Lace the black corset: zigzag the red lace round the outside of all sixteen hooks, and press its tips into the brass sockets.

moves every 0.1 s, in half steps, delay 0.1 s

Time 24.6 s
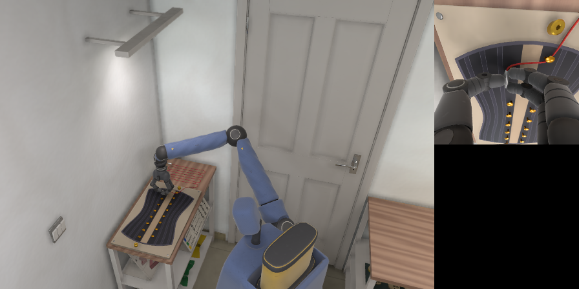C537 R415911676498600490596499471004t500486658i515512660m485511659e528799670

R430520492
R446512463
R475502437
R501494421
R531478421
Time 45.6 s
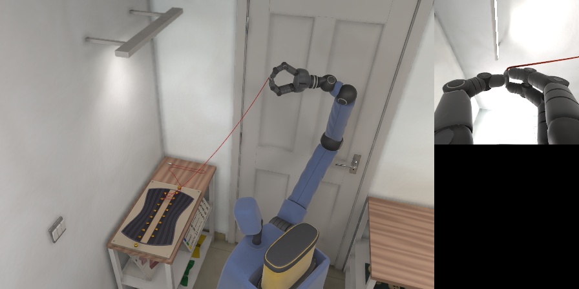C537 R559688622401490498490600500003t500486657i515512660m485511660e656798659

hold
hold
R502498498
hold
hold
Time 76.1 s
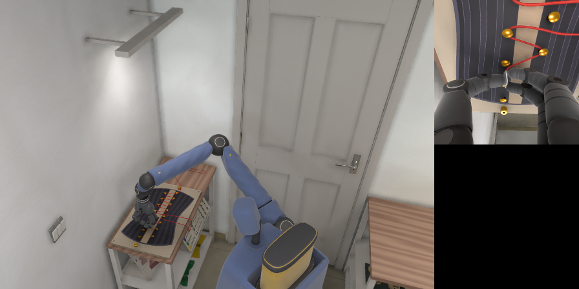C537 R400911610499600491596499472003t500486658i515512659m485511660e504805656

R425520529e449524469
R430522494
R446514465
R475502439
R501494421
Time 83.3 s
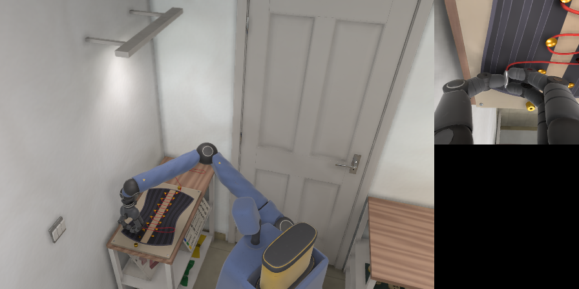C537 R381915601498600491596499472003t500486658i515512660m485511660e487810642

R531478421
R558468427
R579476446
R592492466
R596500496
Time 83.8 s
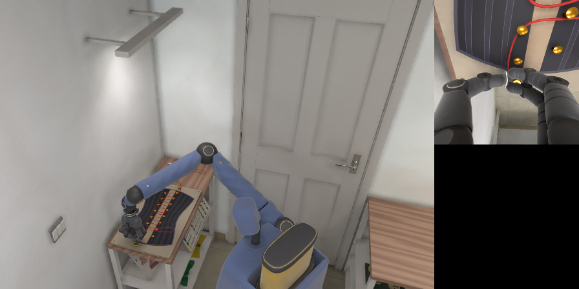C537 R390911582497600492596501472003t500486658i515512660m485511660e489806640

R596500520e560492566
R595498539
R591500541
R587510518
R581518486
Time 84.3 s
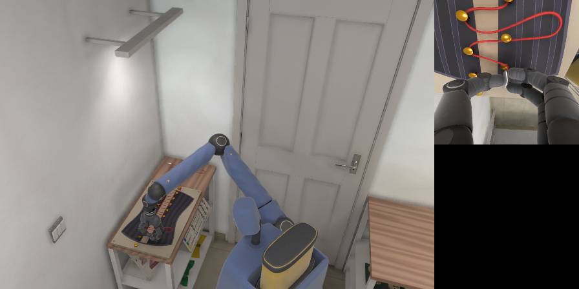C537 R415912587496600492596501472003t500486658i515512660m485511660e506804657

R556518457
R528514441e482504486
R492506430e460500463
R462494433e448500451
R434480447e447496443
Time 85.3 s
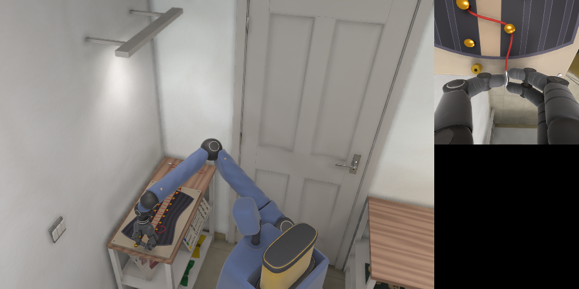C537 R404911572499600492596499472003t500486658i515512660m485511660e493804643

R443500581
R449500582
R438510560
R427518529
R432520492
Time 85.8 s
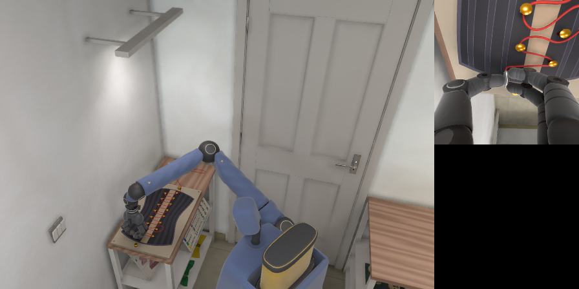C537 R387912591498600491596499472003t500486658i515512660m485511660e489807642

R446514461502498502500
R475504437504484501500
R505494421504470501500
R538478418502462502500e507464465
R566468428502460502500e526454482
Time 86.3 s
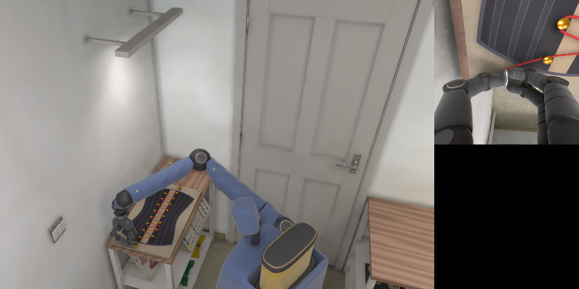C537 R377915580499600492599499483003t500486658i515512660m485511660e479809628

R587476447502460502500
R600492465502462500500
R607500486502462500500
R609500500502460500500
R600500520502460500500
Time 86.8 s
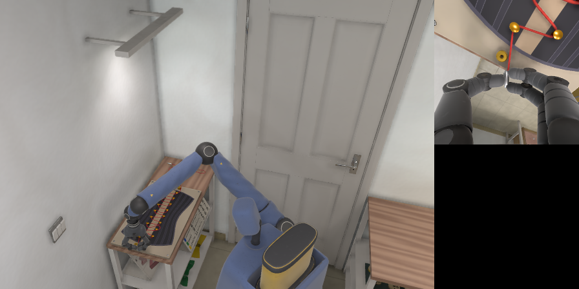C537 R399912568500600496598501519003t500486658i515512660m485511660e490798630

R588504534502462498500
R569510540502462498500e548480537
R554514541502462500500e541482528
R541514534502462500500
R532512528502460500500
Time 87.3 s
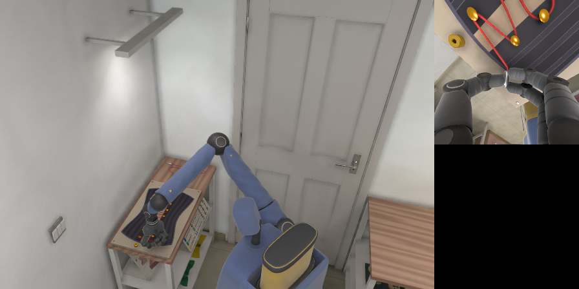C537 R421914576501600498585501553003t500486658i515512660m485511660e504791641

R521508519504460501500
R514506510502464502500t500506497i500495498m500495498
R508500503502478500500t500502499i500498499m500498499
Rt500499500i500501500m500501500
Rt500498500i500503500m500502500
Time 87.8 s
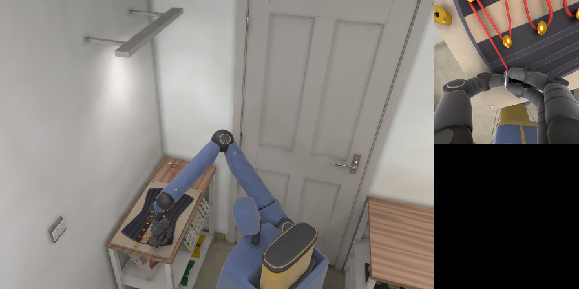C537 R426917581500600500563500577004t500486658i515512660m485511660e509788643

Rt500496500i500504500m500504500
Rt500496500i500505500m500505500
Rt500493500i500506500m500507500
Rt500496500
hold
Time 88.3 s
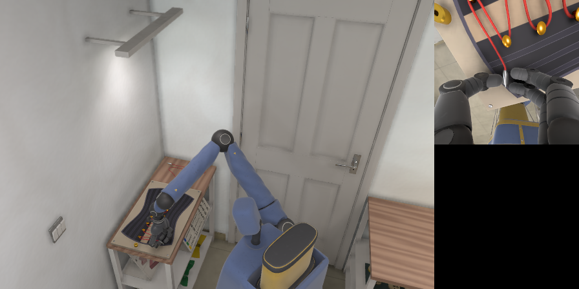C537 R426917581500600500563500578015t500480658i515517660m485517660e509788642

hold
Rt500500501
R500496498
R500494498
R494492501495498495500
R491494505490496487500
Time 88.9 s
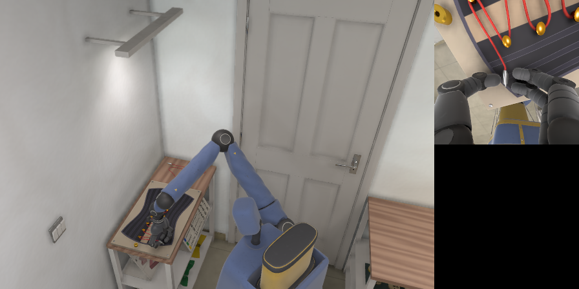C537 R426916581501600500563500578020t500478659i515520660m485520660e509788642

R487498510488496486500
R487502510488496486500
R492506503
R498512498497498496500
Ri500501501
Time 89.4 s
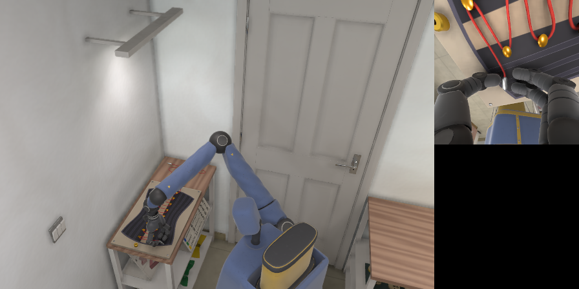C537 R424917583511599491561500580020t500478659i515520659m485520660e506792645

R502506498500500500500
Ri500502503
hold
Rt500504500i500499503m500496500
Rt500505500i500498502m500495500
Ri500497502m500495500
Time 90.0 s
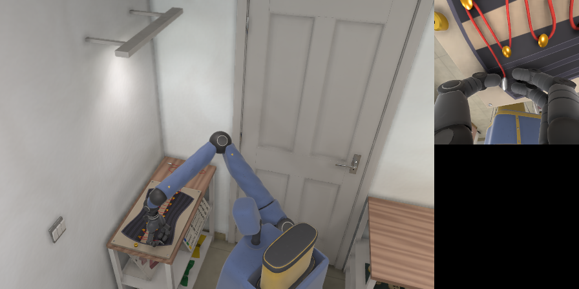C537 R424917583511599491561500580018t500479658i515519658m485520660e506792645

Rt500499500m500495500
Ri500498502m500495500
Ri500498502m500495500
Ri500498502m500495500
Ri500498502m500495500
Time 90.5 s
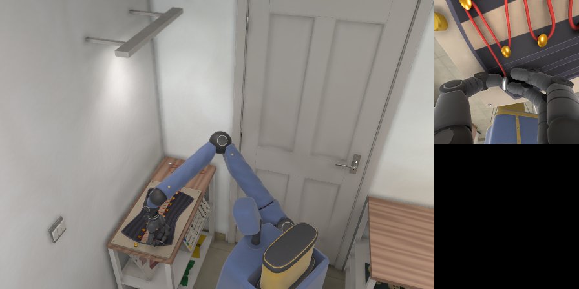C537 R424917584511599491561500579011t500480658i515516658m485512660e506792645

Ri500498502m500500499
Ri500497502m500501500
Rt500501500i500502502m500499500
Rt500504499i500501501m500496499
Rt500507497i500498500m500494497
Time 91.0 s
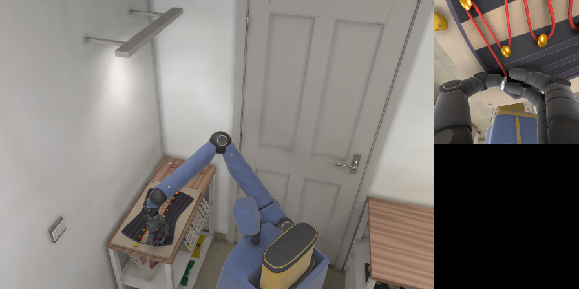C537 R424917584511599491561500580009t500480658i515513658m485510660e506792645

Rt500508496i500496499m500493496
Rt500506497m500495497
R499502496t500507497i500497500m500493497
R499498496t500507497m500492497
R502494498t500508497i500498501
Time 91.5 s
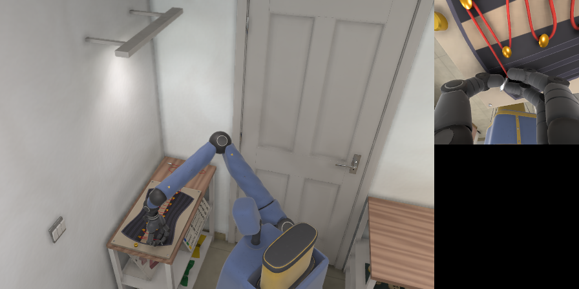C537 R424917583511599491561500580003t500484657i515510657m485508660e506792645

R502490498t500507497
R502482498t500505498i500500501m500494498
R500478498t500504498
R500484498
hold
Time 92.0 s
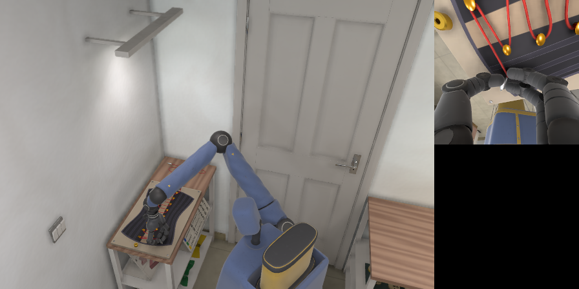C537 R424914583512599491561500580002t500484659i515510658m485508661e507791644

hold
hold
hold
R490494489506498513500t500506497i500499500m500492497
R481488483514496524500t500507496m500492496e516474484
R479484479517494532500t500508496i500498499m500491496e519466475
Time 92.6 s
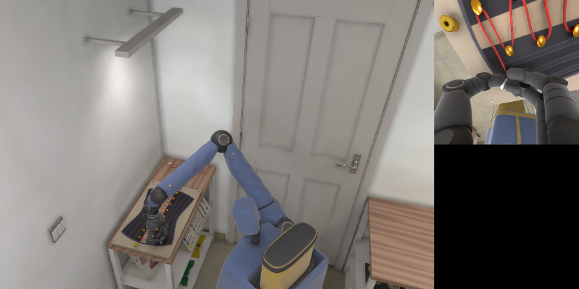C537 R422913583506600494560502580002t500484659i515509658m485508661e508790644

R476484477517494534500t500509495i500497499m500490495
R475486479517494534500t500508496i500498499m500491496
R475486481517494534500t500509495i500497499m500489495
R477486479517494534500t500508495i500498499m500490495
R476486477517494534500t500510495i500497499m500489495
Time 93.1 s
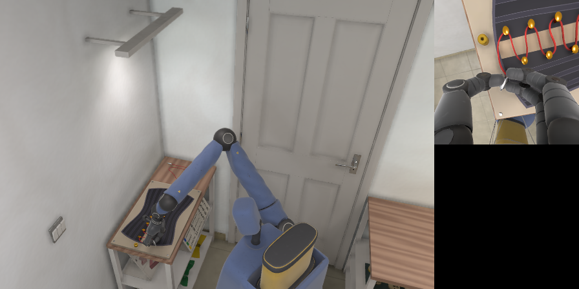C537 R415909578475597509554506584001t500484659i515508658m485508662e512782636

R474486477517492536500t500511494i500496499m500488494
R475488479517492536500t500512493i500495498m500487493
R477488483517492534500t500514491i500494497m500485492e496482458
R476490485517490532500t500515490i500493496m500484491e494484456
R475492492518484530500
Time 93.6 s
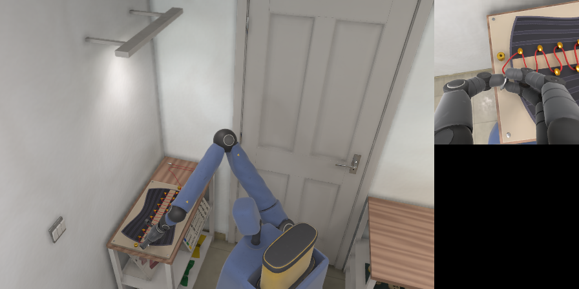C537 R407906574446582521545507589000t500485660i515505657m485508662e511776626

R476492500518480528500t500515490
R478494503518480528500i500499500
R477494505520478525500
R477494505520478525500
R477494505520478525500t500513491m500484491
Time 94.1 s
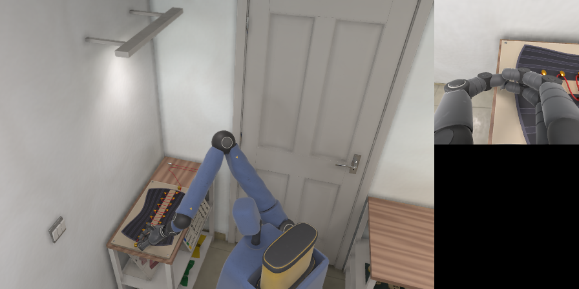C537 R400904575424562521527500596000t500486660i515501655m485509662e509775621

R477496505520478525500t500515490e484516514
R474494504518478526500e485522524
R477494505518478526500
R477496505518478524500
R479496507517482520500
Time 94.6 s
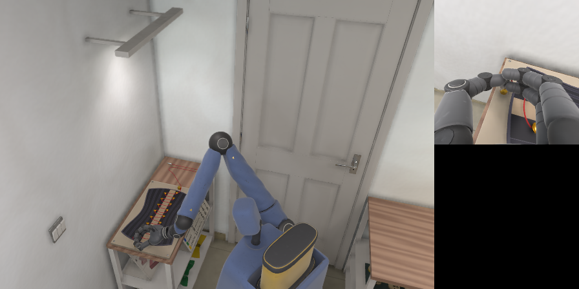C537 R393902576409540513508486599000t500486660i515501655m485509662e506780625

R482496505513484518500
R490502499510488513500t500513491i500501500
R494508503505492509500t500511493i500502501m500486493
hold
Rt500509494i500503502m500488494
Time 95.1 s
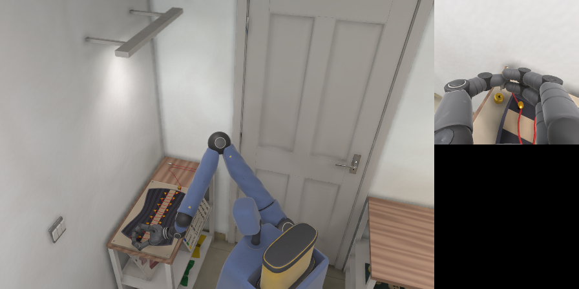C537 R389903577404528506499477597000t500486660i515502656m485509662e504788637

R499498496t500507495i500503502m500489495
hold
Rt500508495i500501501
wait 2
R502500498
hold
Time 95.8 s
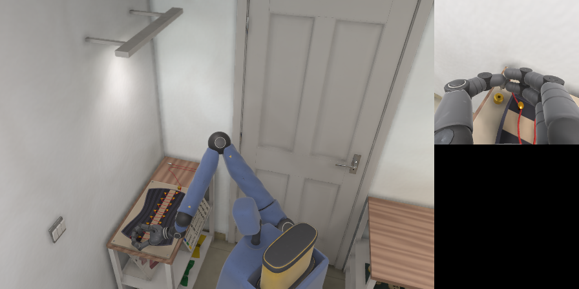C537 R389903577404527505499478597000t500486660i515505658m485508663e505789639

R500498498
hold
hold
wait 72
R510506497504500499500
R518512495506500499500
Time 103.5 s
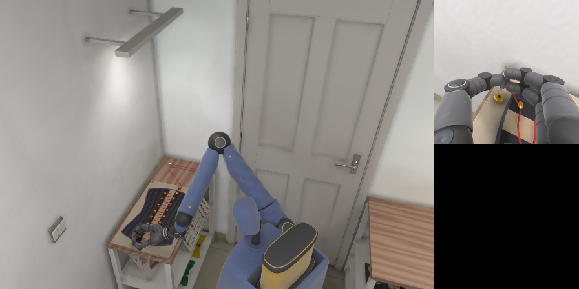C537 R389903578404527505499478597000t500486660i515505658m485508663e505789639

R512512496
R502510498
R496508499
R496506499
R495504497
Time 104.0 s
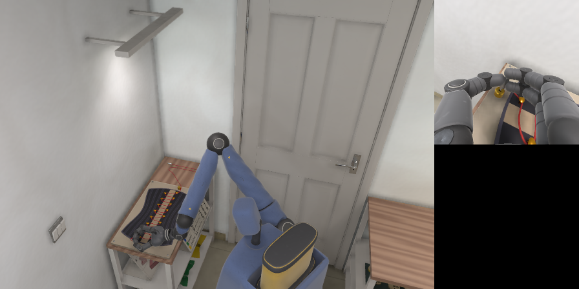C537 R391906578404528506499475597000t500486660i515505658m485508663e503790638

R497504496
R498502498
hold
hold
hold
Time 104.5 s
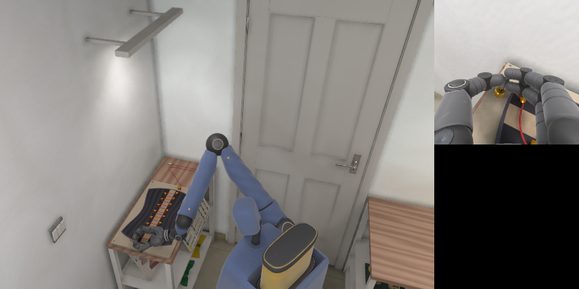C537 R390907578404528506499475597000t500486660i515505658m485508663e502791638

R497500496
R496504499
hold
Rt500509494i500499499m500489494
Rt500511493i500498499m500488493
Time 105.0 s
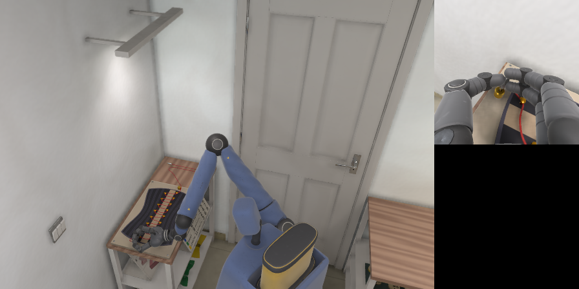C537 R390908578404528506499475597000t500486660i515505658m485508663e501792639

Rt500512492i500497498m500487492
Rt500514491i500496498m500485492
R501502496t500515490m500484491
R501504496502498498500m500483491
R503506493506496485500i500498499e513480490
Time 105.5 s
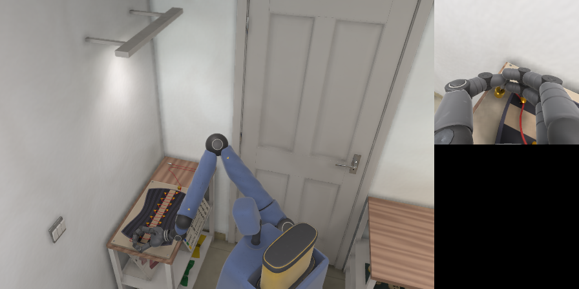C537 R390908578404528506499475597000t500487660i515501656m485509663e501792639

R503502493508496471500
R505500491511496462500
R509500491511494464500
R509506493507496477500t500515489i500497498
R509510495503498490500
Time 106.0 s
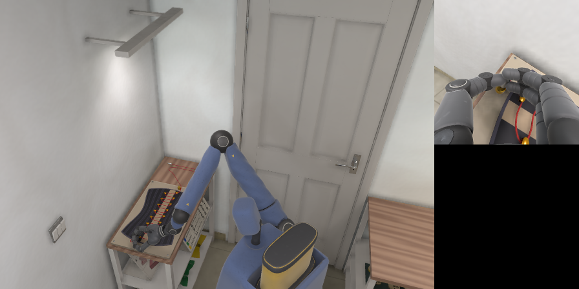C537 R390909577414551505488469594000t500487661i515501656m485509663e508783634

R509514495
R505514495
R506512497
hold
hold
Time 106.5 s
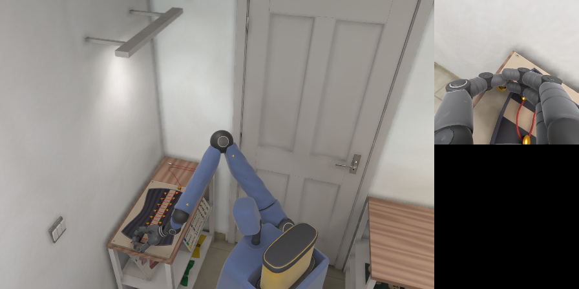C537 R391910577415552505487469594000t500488661i515501656m485510663e507783633

R504502497
R504494497
hold
hold
R504492497
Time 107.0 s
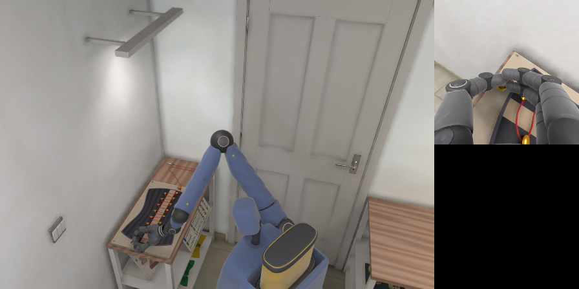C537 R391910577415553505487469594000t500487661i515501656m485510664e508783634

hold
hold
hold
R502496498t500513490i500499500m500485491
R500498498t500503494i500510503m500497494
Rt500490497i500520504m500511496
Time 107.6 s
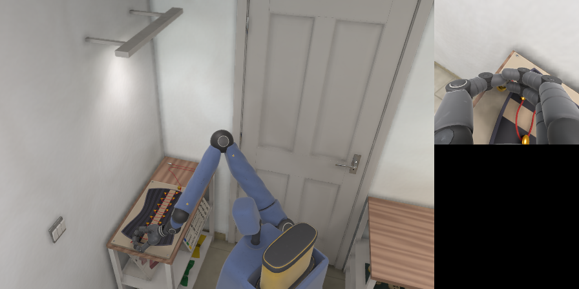C537 R391910577415553505487469594000t500487661i515501656m485510664e508783634

Rt500486498i500524504m500516497
R502496498t500486500i500523504m500516498e504498497
R502496498t500493500m500509500
R508494497t500498500i500504500m500503500
R516490498i500499500
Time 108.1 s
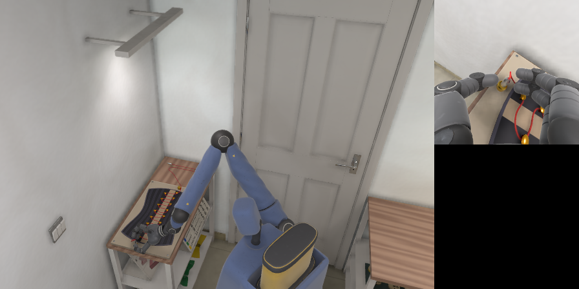C537 R391909577415553505487469594031t500473658i515527660m485526659e509782633

R530484498i500497500
R540476496i500498500m500499500
R540470496
R534470495
R518480495
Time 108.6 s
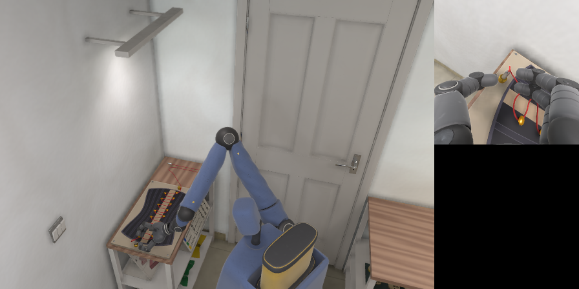C537 R399905576415553505487469594031t500473658i515526660m485526660e515777633

hold
hold
hold
R508490503490506501500t500495500i500504500m500505501e509498507
R515482508479514505500t500490503i500513506m500513507
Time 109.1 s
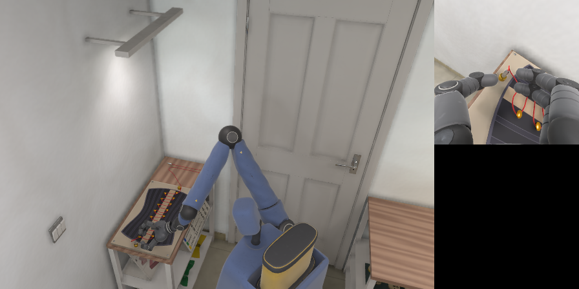C537 R401902576415553505486470594031t500473658i515526660m485526660e518775633

R520476513473518508500t500487509i500514509m500514510
R522478513469520509500m500510507
R522476513469520509500t500495504
R520474513469520509500t500499501e527494516
R520474513469520509500e526492512
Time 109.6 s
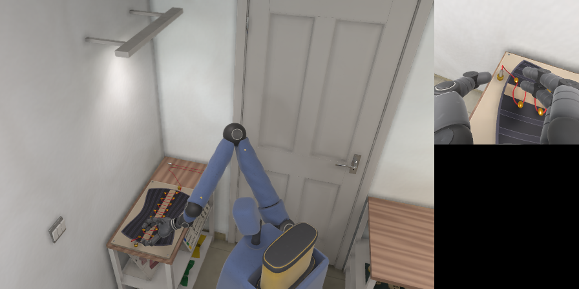C537 R406897580413548506504494600059t500459667i515540669m485540669e524774638

R520476513469520509500e526494510
R521478517469522507500t500499500
R520480525471522506500
R515482534472524504500
R514488542472526502500
